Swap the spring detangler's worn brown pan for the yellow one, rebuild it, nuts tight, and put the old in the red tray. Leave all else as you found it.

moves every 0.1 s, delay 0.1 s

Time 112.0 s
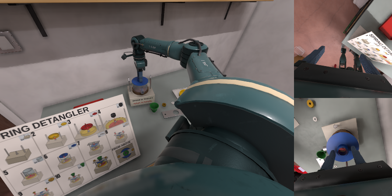C541 R484602403500600500476500597051e538543352 L376547250500600499563500578110e389504177 E449541

R500504500
hold
hold
R500500500500500500479
hold
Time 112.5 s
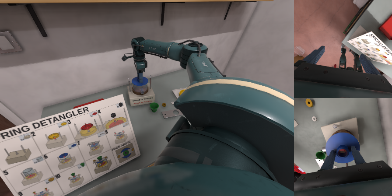C541 R484603404500600500476500597051e538543352 L376547250500600499563500578110e389504177 E449541

hold
hold
hold
hold
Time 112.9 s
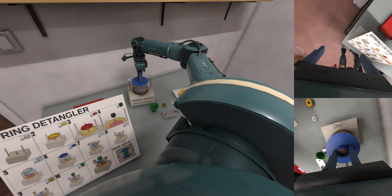C541 R484603404500600500476500597035e538543352 L376547250500600499563500578110e389504177 E449541

R500500500500500500494
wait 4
R500488500
R501476498
R504473490500502500500
R509478481500506500500
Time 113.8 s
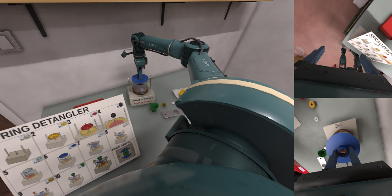C541 R485597403500600500476500597035e539542352 L376547250500600499563500578110e389504177 E449541

R514487469499511500500
R519496458499515500500
R521505453500516500500
R520512453499515500500
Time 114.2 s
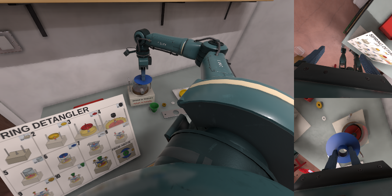C541 R491592388500600501494499600035e552541348 L376547250500600499563500578110e389504177 E449541

R519519456499515500500
R518525459499516500500
R518529459499516499500
R517531460499515499500
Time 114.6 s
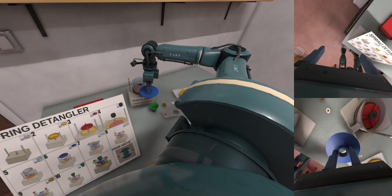C541 R500601368500600501518499598035e568543341 L376547250500600499563500578110e389504177 E449541

R517532461500514500500
R517532461500513500500
R517531461499514500500
R516532463499514500500
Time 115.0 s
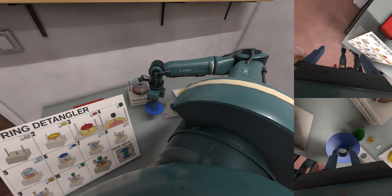C541 R507615351500600500538499593035e577544334 L376547250500600499563500578110e389504177 E449541

R513535470500512500500
R509537477500508500500
R506536486500504500500
R503532494
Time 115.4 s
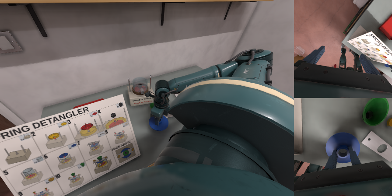C541 R512630338500600500552500585035e580543332 L376547250500600499563500578110e389504177 E449541

R501522498
R500512500
hold
R500502500
